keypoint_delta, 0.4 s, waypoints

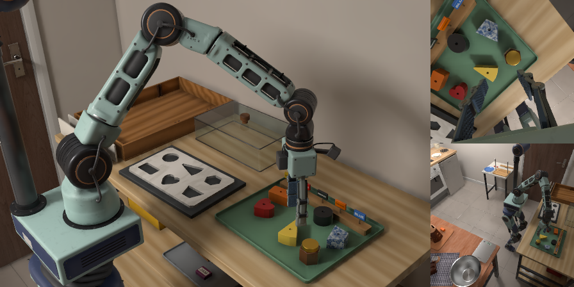R 162 810 1086, -1 100 0, 13 0 -99, 69. Base. Camera 947, -2 49 87, 100 5 0

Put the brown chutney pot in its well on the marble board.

R529538464505500500499499499 B500500500
